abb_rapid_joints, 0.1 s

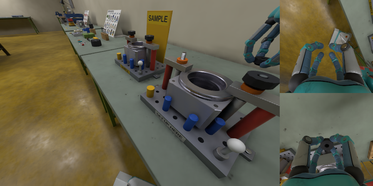R joints 77 51 -68 100 88 -90 -106, 471 -196 941, 0 -1 -100, -98 18 0, 27, tips 0 -19 122, 21 0 122, 0 22 122, -20 0 123. L joints 68 111 -46 120 -64 98 4, 313 444 1110, 1 0 -100, 88 -47 0, 24, tips 0 19 123, 19 0 123, 0 -19 123, -19 0 124. Torso joints 433. Base. Camera 157 26 1033, 71 23 -66, 31 -95 0
T_ROB_R: MoveAbsJ [77.2,51.5,-67.8,99.6,88.0,-90.4,-106.1], vmax, fine, tool0;
T_ROB_R: g_MoveTo 26.7;
T_ROB_R: Set_thumb [0.0,-18.5,122.4];
T_ROB_R: Set_index [20.7,0.0,121.8];
T_ROB_R: Set_middle [0.0,21.6,122.3];
T_ROB_R: Set_ring [-19.6,0.0,122.5];
T_ROB_L: MoveAbsJ [67.6,110.6,-45.9,119.6,-63.6,97.7,4.2], vmax, fine, tool0;
T_ROB_L: g_MoveTo 24.2;
T_ROB_L: Set_thumb [0.0,18.9,122.8];
T_ROB_L: Set_index [18.9,0.0,123.4];
T_ROB_L: Set_middle [0.0,-18.7,122.9];
T_ROB_L: Set_ring [-19.3,0.0,123.5];
Set_torso [432.8];
Set_base [0.0,0.0,0.0];

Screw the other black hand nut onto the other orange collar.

T_ROB_R: MoveAbsJ [80.4,47.2,-68.1,102.0,89.6,-91.4,-117.2], vmax, fine, tool0;
T_ROB_R: g_MoveTo 12.0;
T_ROB_R: Set_thumb [0.0,2.1,110.1];
T_ROB_R: Set_index [-7.2,0.0,104.7];
T_ROB_R: Set_middle [0.0,-8.4,103.7];
T_ROB_R: Set_ring [10.3,0.0,103.0];
T_ROB_L: MoveAbsJ [67.3,110.7,-46.1,119.8,-63.7,97.3,4.2], vmax, fine, tool0;
T_ROB_L: g_MoveTo 24.7;
T_ROB_L: Set_thumb [0.0,19.0,122.8];
T_ROB_L: Set_index [19.1,0.0,123.4];
T_ROB_L: Set_middle [0.0,-18.8,122.9];
T_ROB_L: Set_ring [-19.4,0.0,123.5];
Set_torso [434.6];
Set_base [0.0,-0.1,0.0];
